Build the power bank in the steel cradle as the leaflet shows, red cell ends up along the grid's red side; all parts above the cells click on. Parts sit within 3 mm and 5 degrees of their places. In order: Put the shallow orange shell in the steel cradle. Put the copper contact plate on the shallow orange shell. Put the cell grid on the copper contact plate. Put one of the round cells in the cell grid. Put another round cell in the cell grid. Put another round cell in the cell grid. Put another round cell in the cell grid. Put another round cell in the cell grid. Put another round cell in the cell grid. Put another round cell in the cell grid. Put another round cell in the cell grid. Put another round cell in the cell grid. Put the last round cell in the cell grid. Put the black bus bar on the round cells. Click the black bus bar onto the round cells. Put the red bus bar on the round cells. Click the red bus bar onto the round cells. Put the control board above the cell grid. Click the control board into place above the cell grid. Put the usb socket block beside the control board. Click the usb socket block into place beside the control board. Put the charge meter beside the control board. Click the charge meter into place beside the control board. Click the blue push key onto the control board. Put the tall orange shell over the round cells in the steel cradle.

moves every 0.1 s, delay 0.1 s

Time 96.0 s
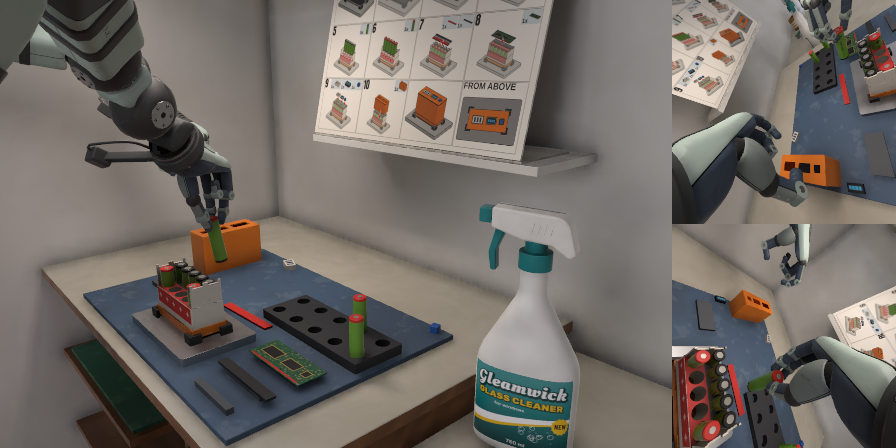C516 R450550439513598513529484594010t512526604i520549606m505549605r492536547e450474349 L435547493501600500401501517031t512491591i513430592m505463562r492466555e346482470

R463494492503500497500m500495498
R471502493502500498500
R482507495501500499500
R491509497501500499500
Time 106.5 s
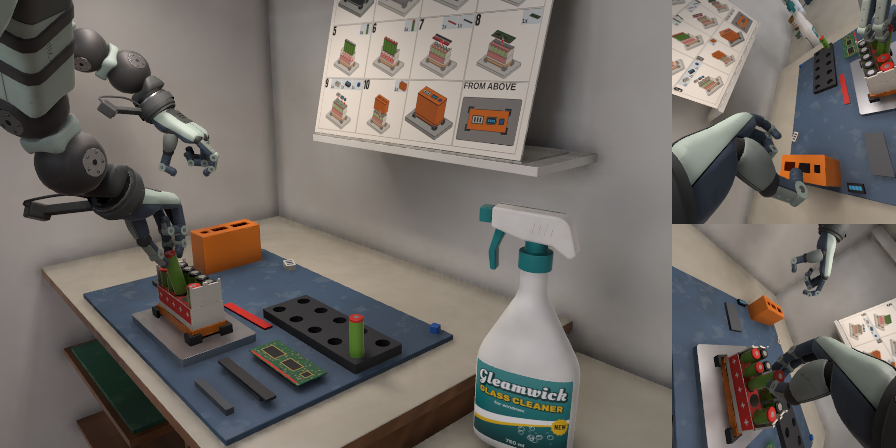C516 R440562433520597517527478594011t513527604i520550605m505551605r492536546e444473355 L435547493501600500401501517031t512491591i513430592m505463562r492466555e346482470

R507500504492500510500
R507501504492500509500
R505503503495500506500
R503505502497500503500
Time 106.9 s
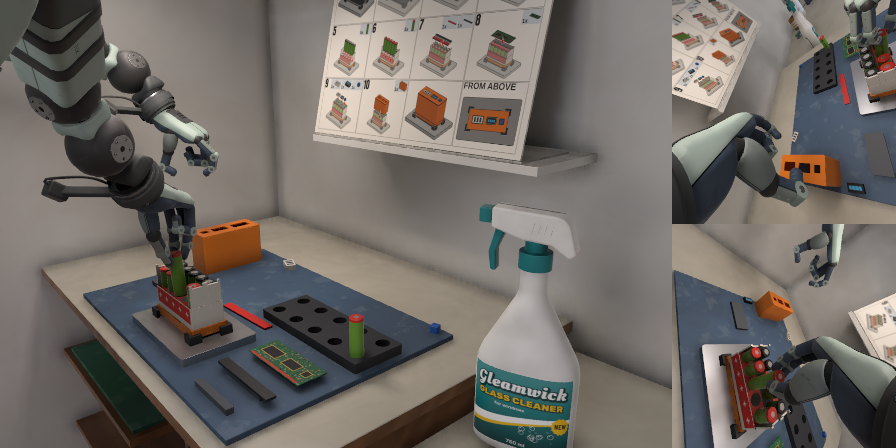C516 R442563435506600506530492595011t513527604i520550605m505551605r492536546e449476354 L435547493501600500401501517031t512491591i513430592m505463562r492466555e346482470

R501503500499500502500
hold
hold
hold
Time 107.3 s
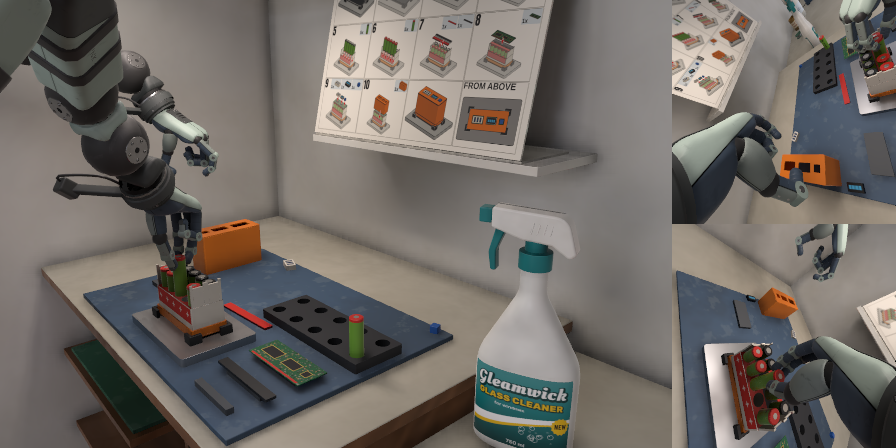C516 R443564435504600504530495595011t513527604i520550605m505551605r492536546e450476354 L435547493501600500401501517031t512491591i513430592m505463562r492466555e346482470

hold
R499504499
R499507499t500509497i499495498m500495497
R500507498t500503499i500498499m500498499
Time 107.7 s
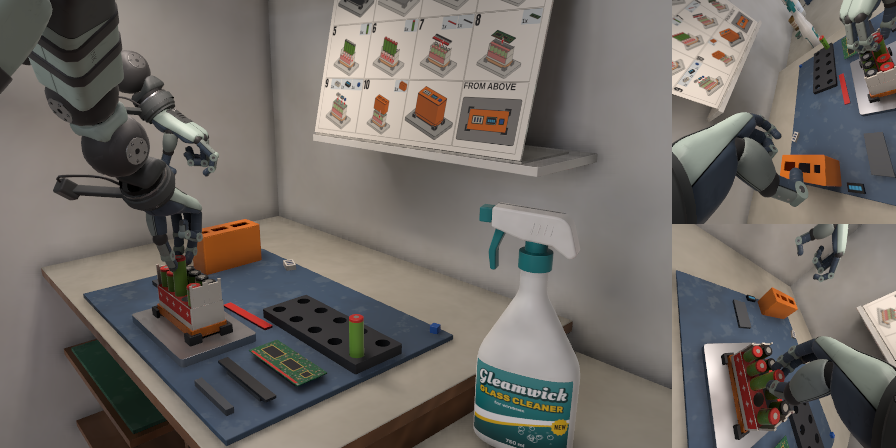C516 R443565435504600505530495595011t513527604i520550605m505551605r492536546e450477354 L435547493501600500401501517031t512491591i513430592m505463562r492466555e346482470

R500505498t500499500i500501500m500501500
hold
Ri500501500m500501500
R500496499t500499500i500501500m500501500
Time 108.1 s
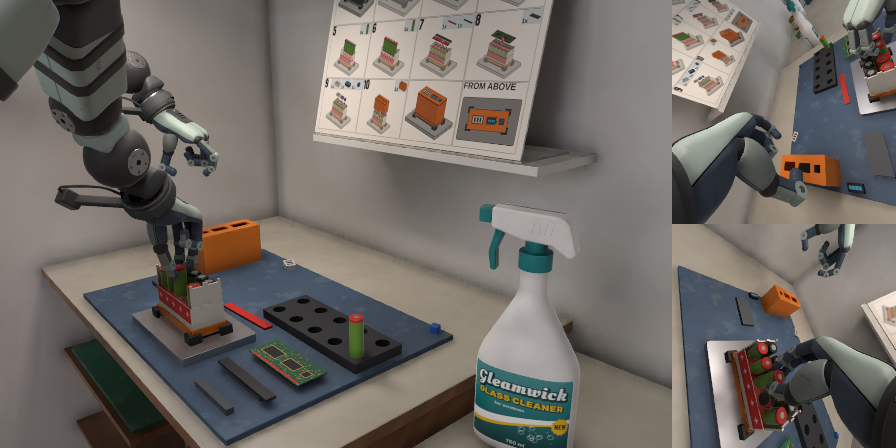C516 R443567435504600505530495595014t513525604i521551605m505552605r492536546e451478356 L435547493501600500401501517031t512491591i513430592m505463562r492466555e346482470

R501492498i500502500m500502500
R506487496t500498500e505499490
R515485493i500502500r500499502
R530491489499500500500t500497500i500504500m500504500r500499504
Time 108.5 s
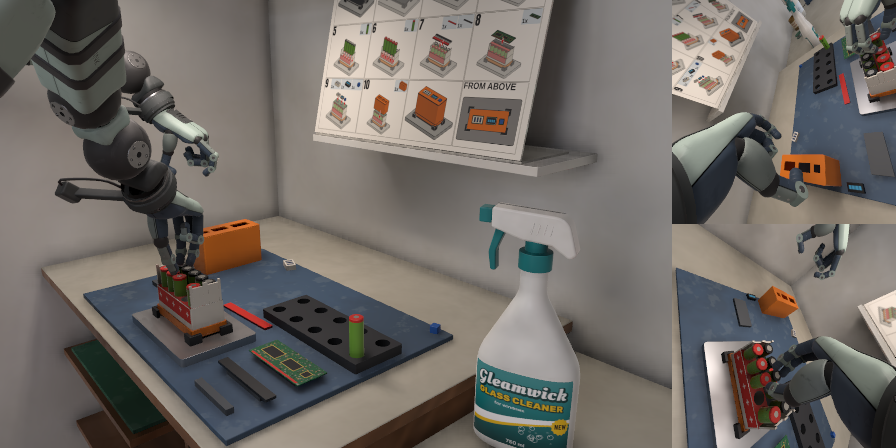C516 R445564434504600505530494595017t512524604i521553605m505554605r492536546e452477351 L435547493501600500401501517031t512491591i513430592m505463562r492466555e346482470

R542498484t500497500m500503500r500498507
R546503483499499501500i499503500r500499506
R547506483r500499505
R547506483499500501500
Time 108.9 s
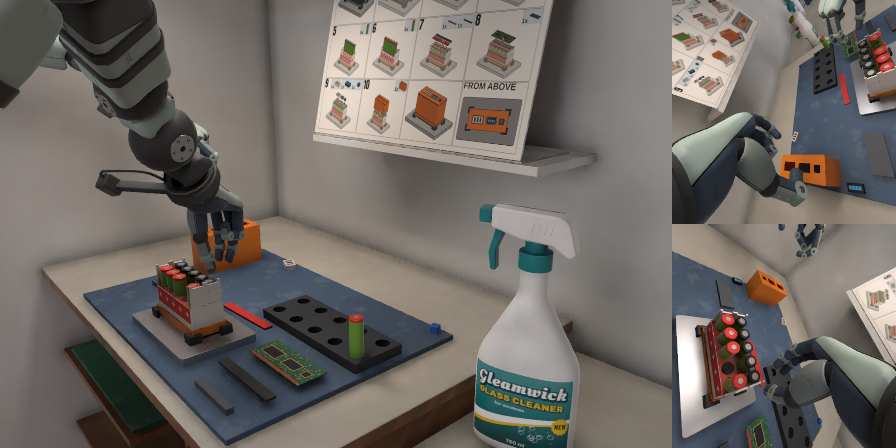C516 R463563428503600503529496595023t512521604i520557605m505557605r492534553e461481340 L435547493501600500401501517031t512491591i513430592m505463562r492466555e346482470

R546506483
R545506483499500501500
R546506483
R547506483
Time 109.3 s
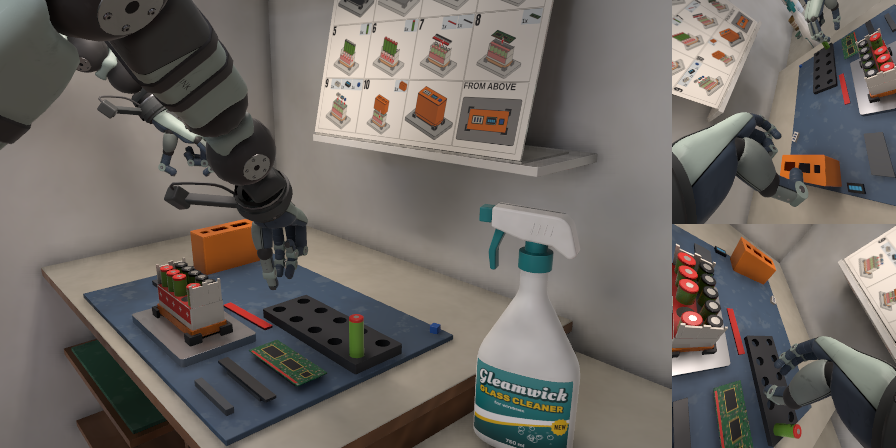C516 R484567420501600501530499596024t512521604i520557605m505557605r492533555e466487332 L435547493501600500401501517031t512491591i513430592m505463562r492466555e346482470

R544506484499500500500e512516491
R536504487e509513495
R525503490
R512500495500500500500
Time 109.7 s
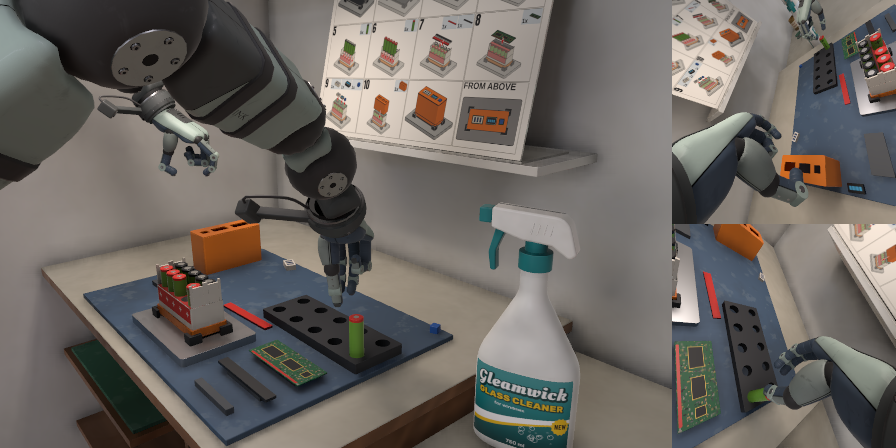C516 R502569413501600500530500595024t512521604i520557605m505557605r492533555e470492328 L435547493501600501401501517031t512491591i513430592m505463562r492466555e346482470

R503499498
hold
hold
hold
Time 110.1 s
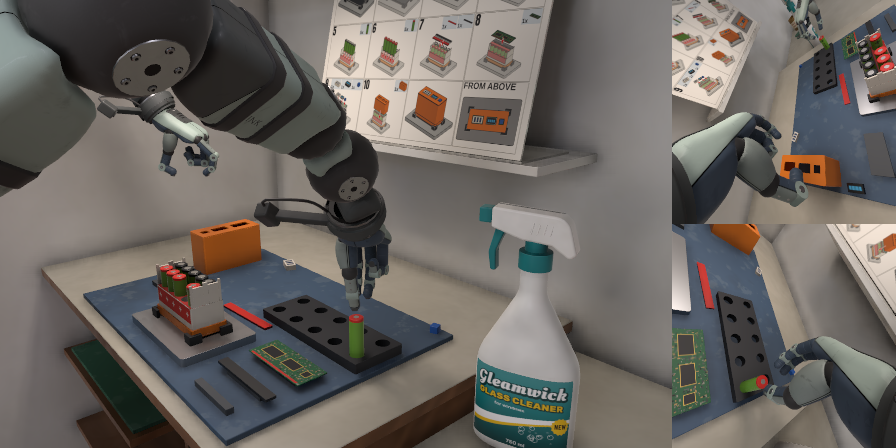C516 R504569412501600500530500596024t512521604i520557605m505557605r492533555e470492328 L435547493501600500401501517031t512491591i513430592m505463562r492466555e346482470

hold
R498500499
hold
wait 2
R499504499
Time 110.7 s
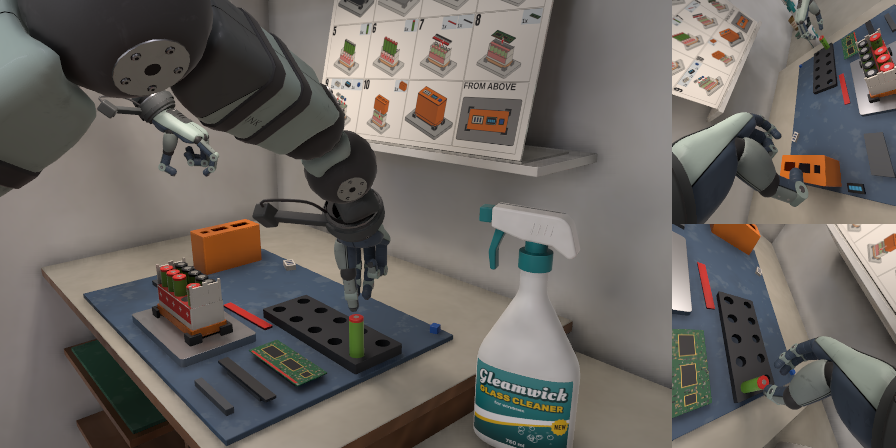C516 R503570412501600500530500596024t512521604i520557605m505557605r492533555e470492328 L435547493501600500401501517031t512491591i513430592m505463562r492466555e346482470

R498508498500500501500
R498511498
R499512498t500502500i500499500m500498500
R499511499501500500500t500505500i500496500m500495500
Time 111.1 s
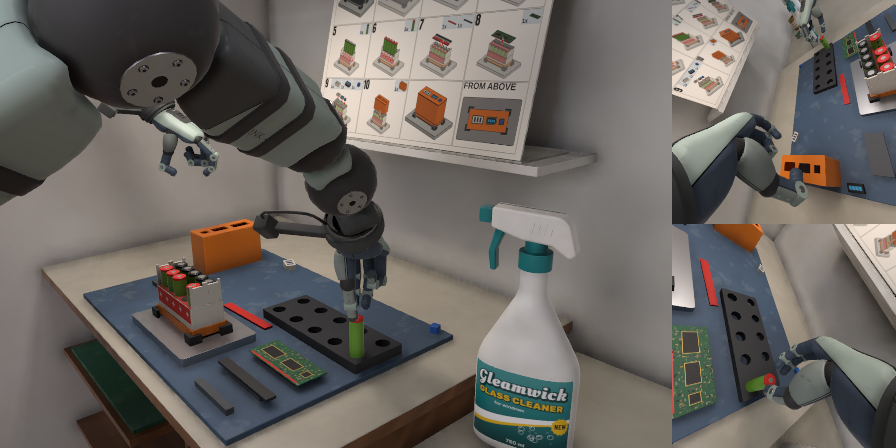C516 R503574412500600500530500596023t512521604i520557605m505557605r492533555e471494329 L435547493501600500401501517031t512491591i513430592m505463562r492466555e346482470

R499508499m500495500
R499505499t500505500i500496500m500495500
R499503499t500504500i500496500m500495500
Rt500499500i500496500m500497500
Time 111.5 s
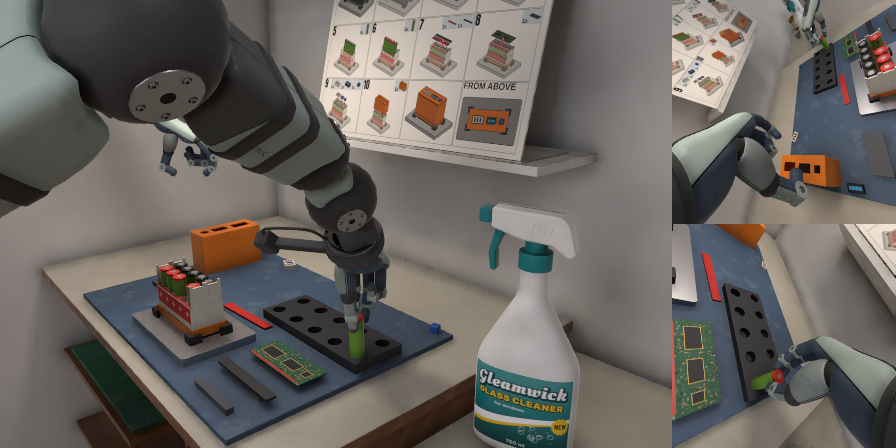C516 R503577412500600500530500595014t512526605i520553605m506552606r492533555e472496329 L435547493501600501401501517031t512491591i513430592m505463562r492466555e346482470

Ri500496500m500500499
Rt500504499i500500499m500498499
Rt501511497i500499499m500496498r500501499
R499499499t501514496i499498499m499494498r500500497
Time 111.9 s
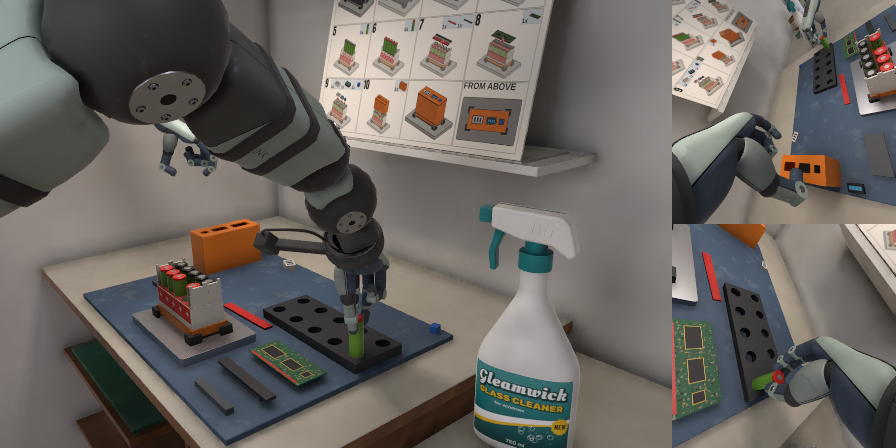C516 R503577412500600500530500595013t512526604i520551605m506551605r492534555e472496329 L435547493501600500401501517031t512491591i513430592m505463562r492466555e346482470

R499494499t501511497i499496499
R498488499r500500498
R492482501r500500498
R484479503501500499500t501510497r500500498
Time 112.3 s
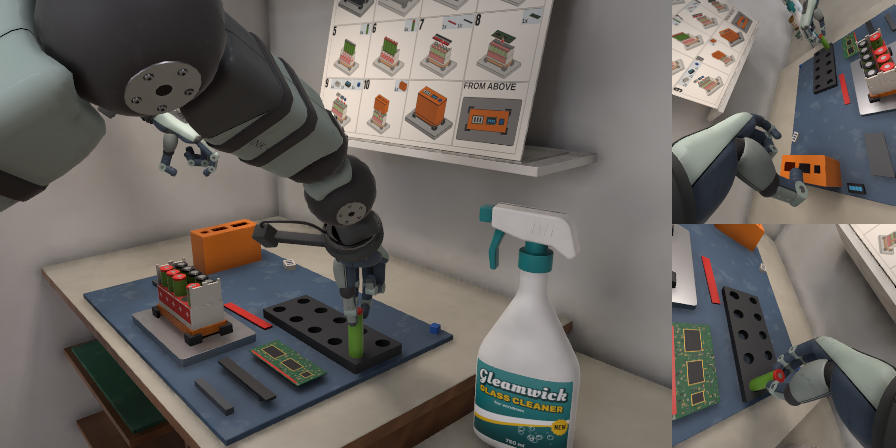C516 R501573412500600501530500595012t513527604i520552605m505551605r492534552e471493328 L435547493501600501401501517031t512491591i513430592m505463562r492466555e346482470

R472477505503500497500m500494497r500500498
R461478507503500496500t501511497i499495498r500500498
R456479509503500497500m500493497r500500498
R455480510503500497500t501512497r500501498
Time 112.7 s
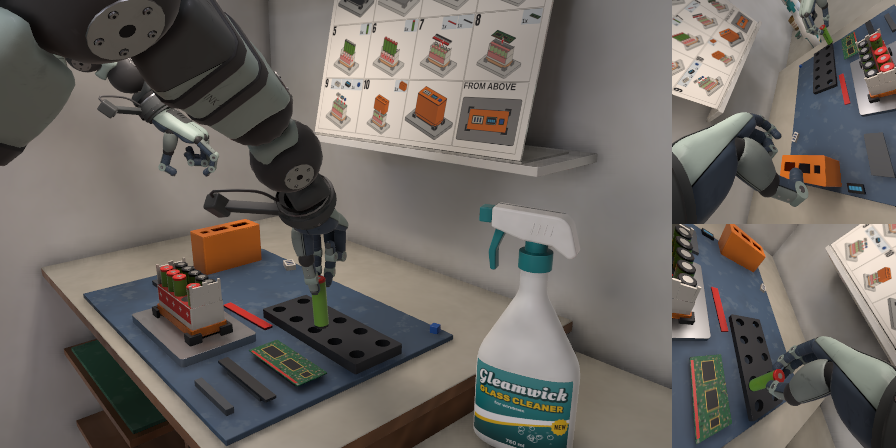C516 R486563416505600505529494595011t513527604i519551605m505550605r492534549e466485327 L435547493501600501401501517031t512491591i513430592m505463562r492466555e346482470

R455481509503500497500t501514496i499494499e487485505
R455481509504500497500m500493497r500501499e486485507
R455481508504500496500i499494498r500501499e483482511
R455481508503500496500t500513496i499493498m500492497e479481514
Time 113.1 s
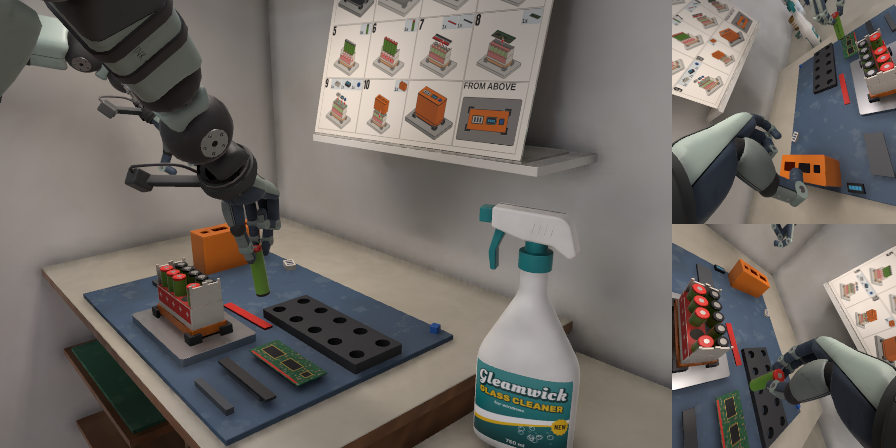C516 R469556421510599510529488595011t513527604i519552605m505551605r492535548e461480329 L435547493501600500401501517031t512491591i513430592m505463562r492466555e346482470

R454483509503500497500
R456485509503500497500
R461492508503500497500
R468500506503500498500
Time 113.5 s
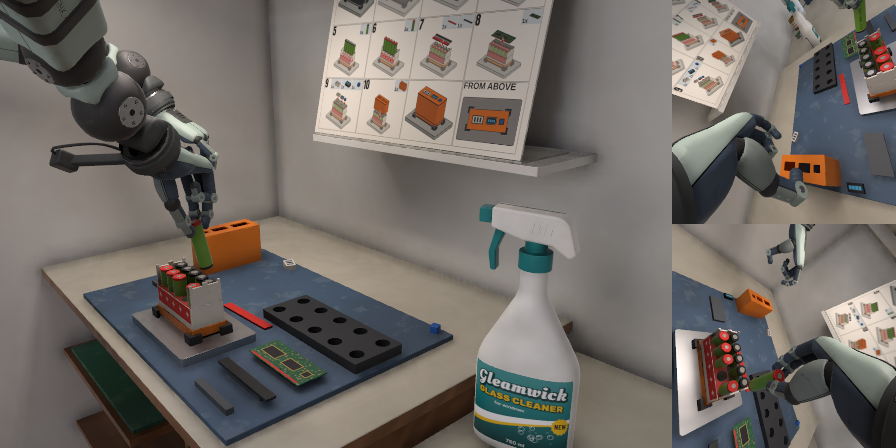C516 R448549427516598515528481594011t512527604i519551605m505550605r492535547e447469338 L435547493501600500401501517031t512491591i513430592m505463562r492466555e346482470

R481506503502500499500
R491509500501500499500
R497507499
hold
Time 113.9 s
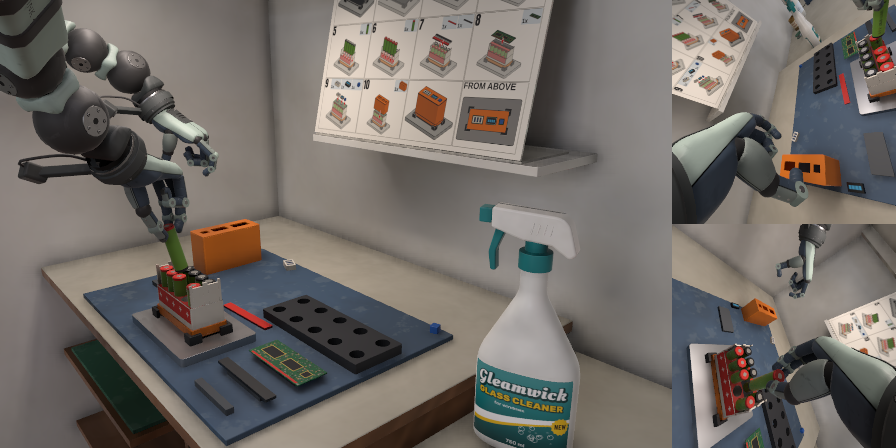C516 R442552428517597517528479594011t512527604i519551605m505550605r492535547e444468342 L435547493501600500401501517031t512491591i513430592m505463562r492466555e347482470

hold
hold
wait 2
R501499498
hold
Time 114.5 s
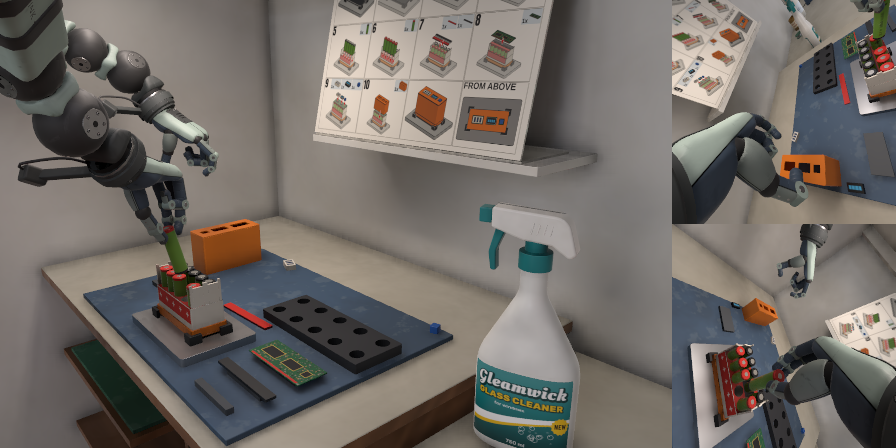C516 R442552428517597517528479594011t512527604i519551605m505550605r492535547e444469343 L435547493501600500401501517031t512491591i513430592m505463562r492466555e346482470

hold
R499499498
hold
R500501498
R501508498501500500500
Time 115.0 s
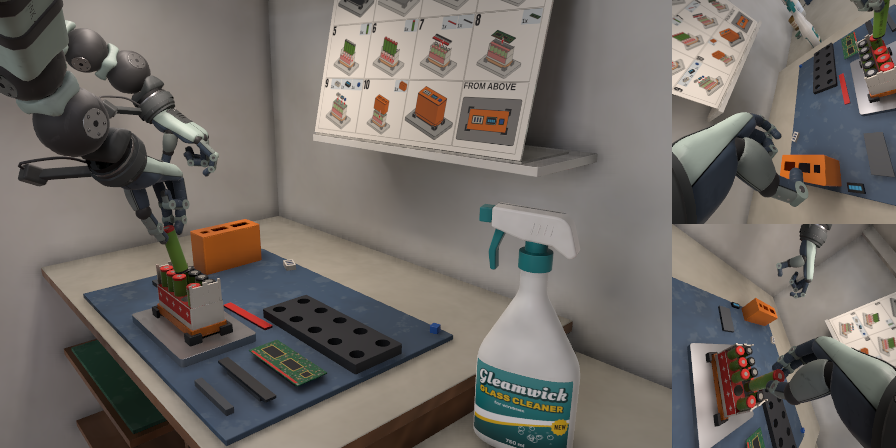C516 R442552428517597517528479594011t512527604i519551605m505550605r492535547e444468343 L435547493501600500401501517031t512491591i513430592m505463562r492466555e346482470

R501516499502500501500
R502518501
R503516501
R503511500
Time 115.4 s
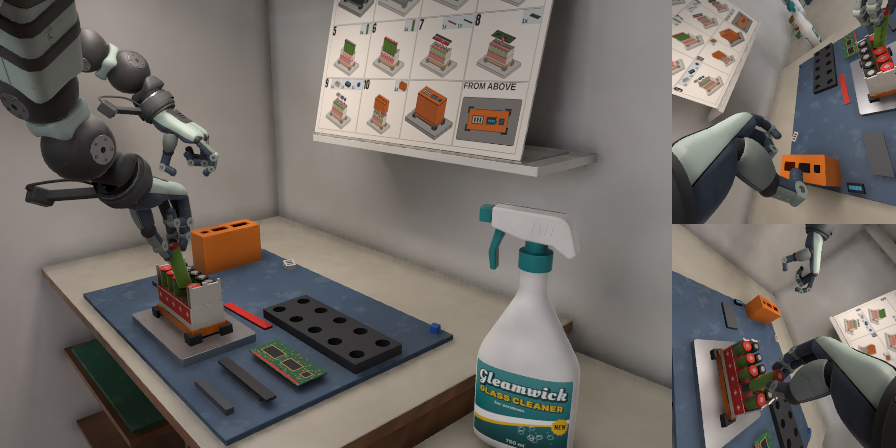C516 R443559429516597518528478593011t512527604i519551605m505550605r492535547e447471346 L435547493501600500401501517031t512491591i513430592m505463562r492466555e346482470

R501507499
R498504497t499513496r499501499
R497502496500499501500
R499500499497499504500
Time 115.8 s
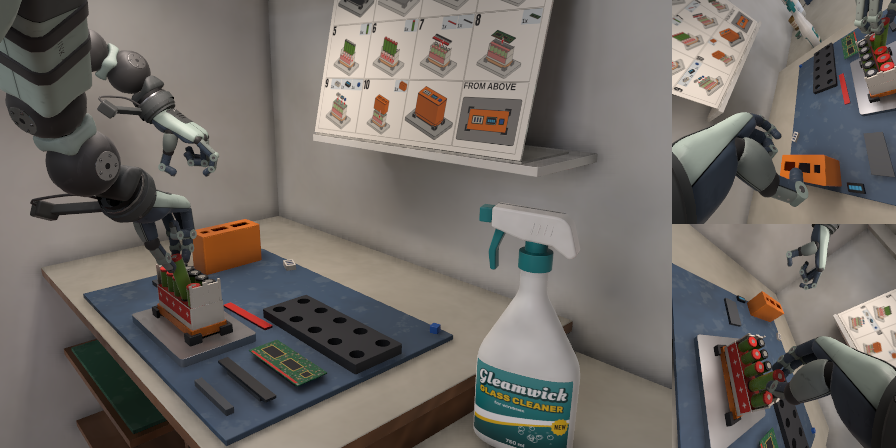C516 R443562429516597518527478594011t511527604i519551605m505550605r491536547e448473348 L435547493501600500401501517031t512491591i513430592m505463562r492466555e346482470

R504499502493500508500
R506500504492500510500
R507501504492500509500
R505503503495500506500
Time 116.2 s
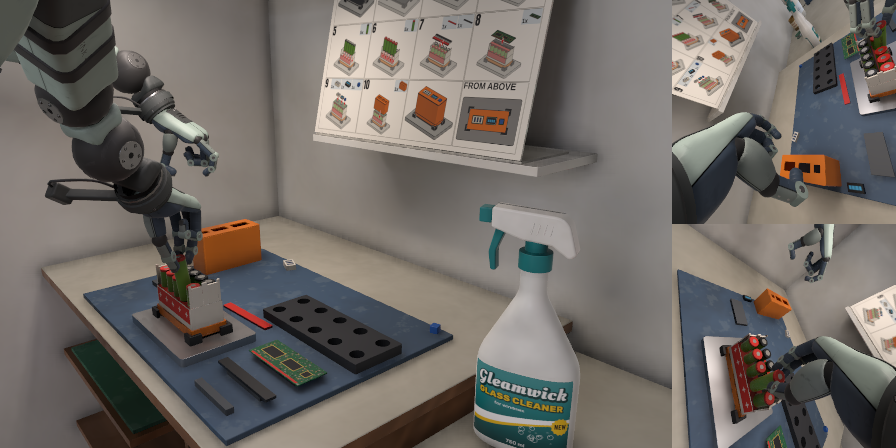C516 R445562430504600509529490595011t511527604i519551605m505550605r491536547e451475347 L435547493501600500401501517031t512491591i513430592m505463562r492466555e346482470

R502505502497500504500
R501503500t502513496i499495498m500492496
hold
hold
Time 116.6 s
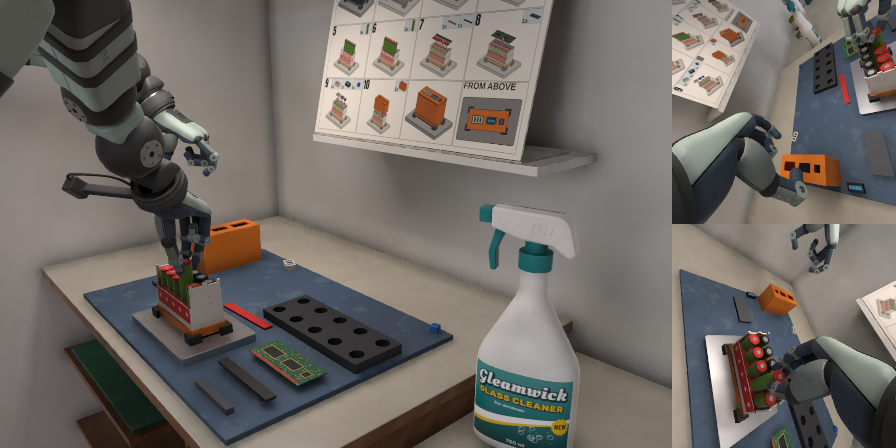C516 R446564431499600504530496595011t511527605i519551605m505550605r491536546e454477348 L435547493501600500401501517031t512491591i513430592m505463562r492466555e346482470

R500504498
R500508499t501510497i500496499m500494498
R500508499t500504499i500499499m500498499
R500505499t500499500i500501500m500501500
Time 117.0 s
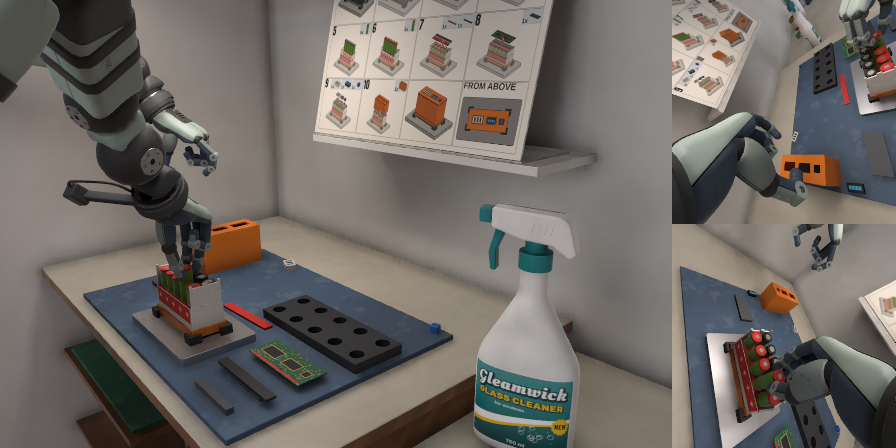C516 R446567431499600505530496595011t511527605i520551605m505550605r491536546e454478349 L435547493501600500401501517031t512491591i513430592m505463562r492466555e346482470

hold
R499498498t500499500i500501500m500501500
R499492498i500501500m500501500
R500486499t500498500i500503500m500503500
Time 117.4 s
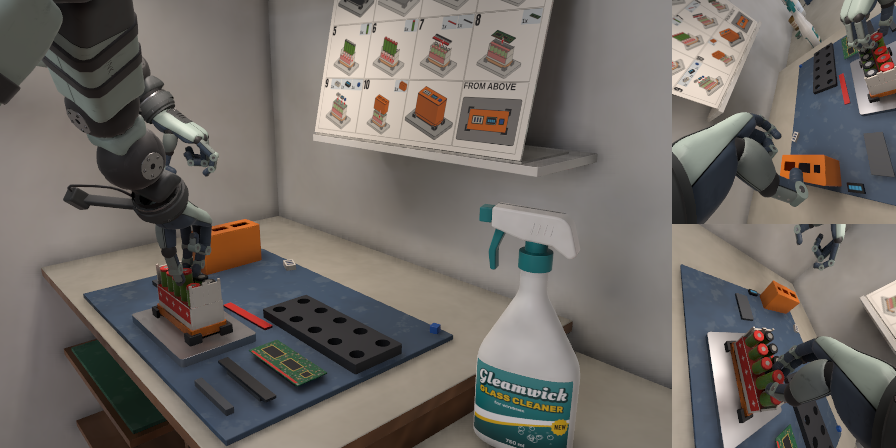C516 R446566431499600505530496595015t511525605i520552605m505552605r491536546e454478349 L435547493501600500401501517031t512491591i513430592m505463562r492466555e346482470

R500489499m500502500
Rm500502500r500499503
Rt501500500m500501500r501498505
Rr501498506
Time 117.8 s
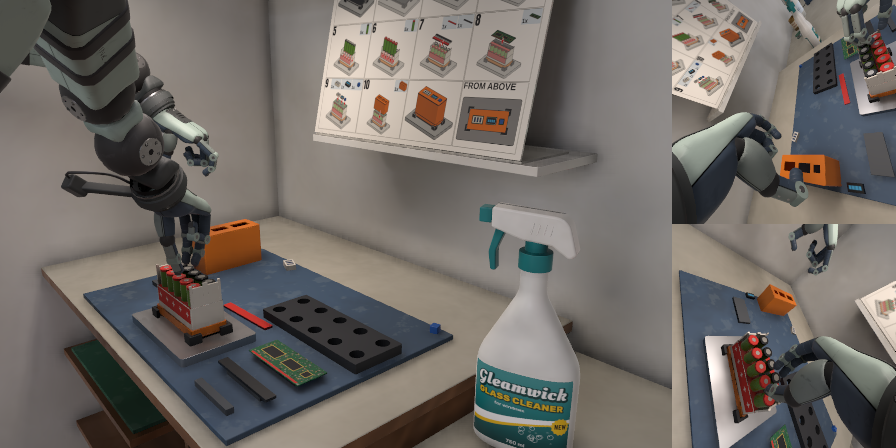C516 R446564431499600505530496595019t511523605i519555605m505554605r491535549e453477348 L435547493501600500401501517031t512491591i513430592m505463562r492466555e346482470

Rr501498506
Rt501500500r500500504
Rt501497501i500505502m500497498
Rt500486502i498516503m499487488
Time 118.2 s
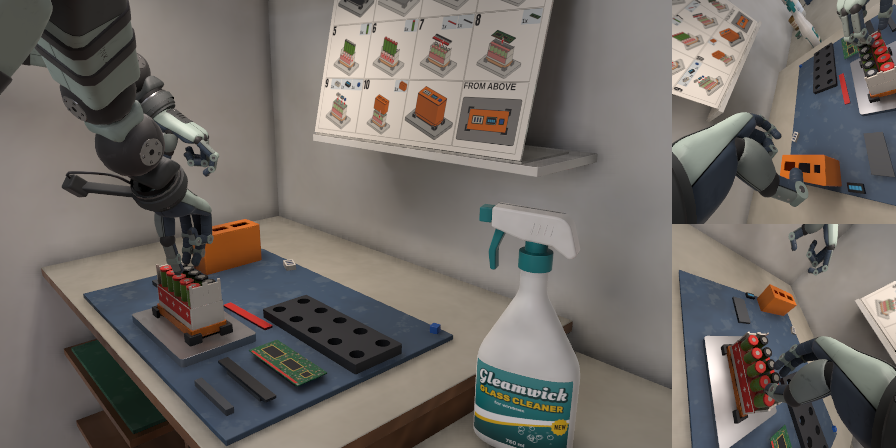C516 R446564431499600505530496595019t512523605i519555605m505555605r492534554e453477348 L435547493501600500401501517031t512491591i513430592m505463562r492466555e346482470

Rt500475501i496527501m499482473
R500499498t500471498i495528497m500485463r500499501
Rt501478497i495519496
Rm501500484
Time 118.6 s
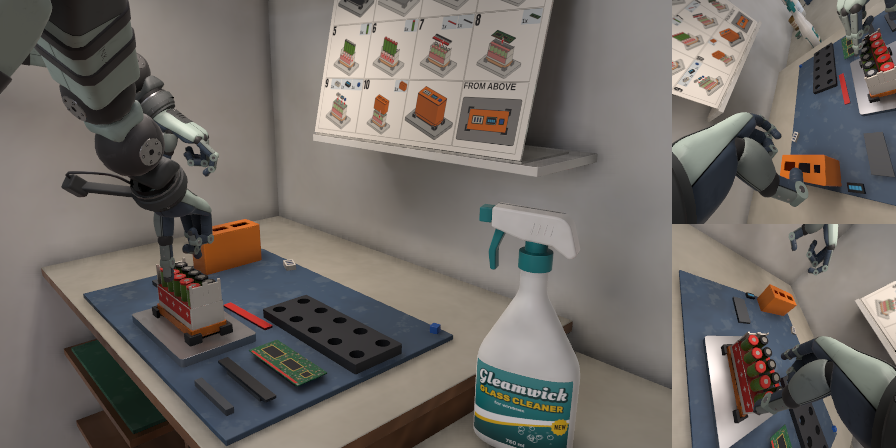C516 R446564431499600505530496595049t512498606i516583606m504536573r492534555e453477348 L435547493501600500401501517031t512491591i513430592m505463562r492466555e346482470

Rt500494498m501501494
Rm500501497
R500500498t500505501i500498501m500500498
R503501494500503500500t500508500i499495501
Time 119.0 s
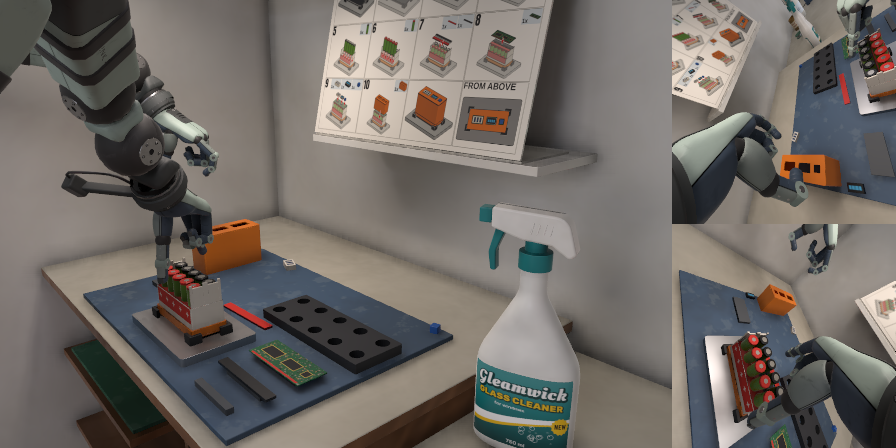C516 R446564431499600505530496595060t513490603i513589604m505537563r492533556e453476348 L435547493501600500401501517031t512491591i513430592m505463562r492466555e346482470

R508504489500505500500t500511496i499492500e505503496
R513506483500508500500t500512490i500490495e507503493
R517508479500510500500t500511487i500490490e506502492
R517508478499511500500t500511490i500490487e505501492 L500499498
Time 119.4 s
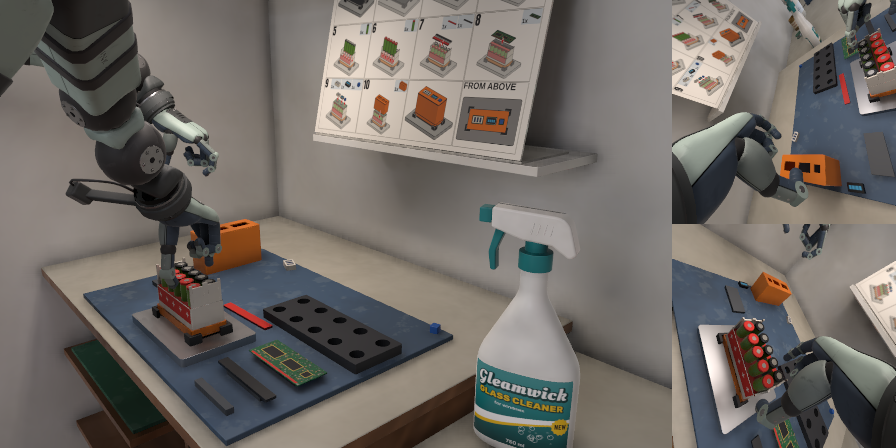C516 R451566424499600504540496591038t513505596i513576601m505536562r492533556e455477344 L435547493501600500401501517031t512491591i513430592m505463562r492466555e346482470

R517508477499511500500t500510495i500491491
R517509478499511499500t501511498i501490495
R517509478499511499500t500506499i501490499
R517509478500511500500i501495500
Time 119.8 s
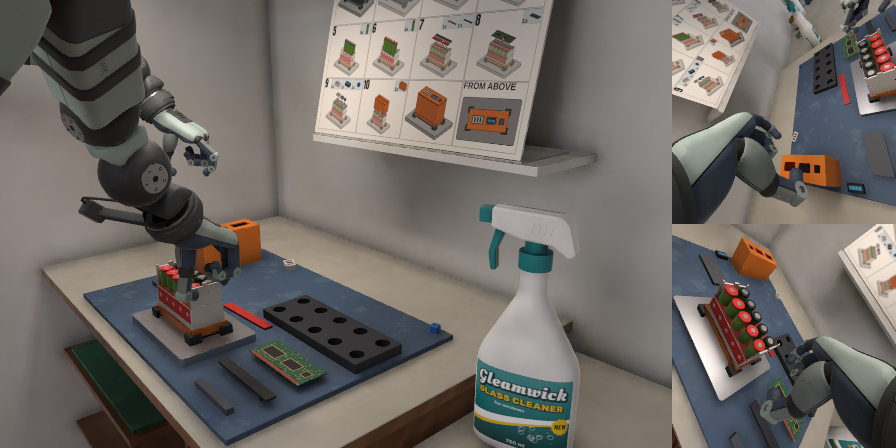C516 R459571415500600503555498583020t514517591i513564591m505536562r492533556e457477341 L435547493501600500401501517031t512491591i513430592m505463562r492466555e346482470

R518510478500511500500t500501500i501495500
R517511478499511500500i500496500
R516513479499511500500i500496500
R514516482499511500500t501503500
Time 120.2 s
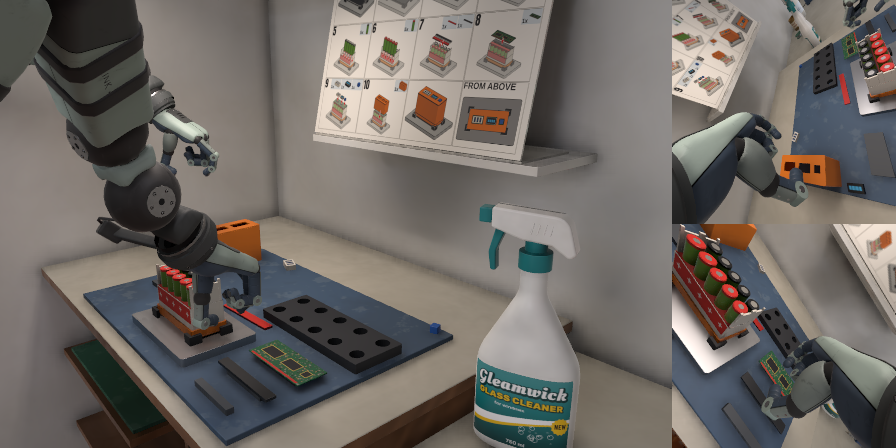C516 R466576405500600502569498573017t514518591i514558592m505536562r492533556e459479338 L435547493501600500401501517031t512491591i513430592m505463562r492466555e346482470

R512518484499511500500t500501499
R508518489500509500500t501504499i501496499m500500499r500500498
R504514494500506500500t500502500i500500499m500501500r500501500
R501508497t500501500i500498499m500501500
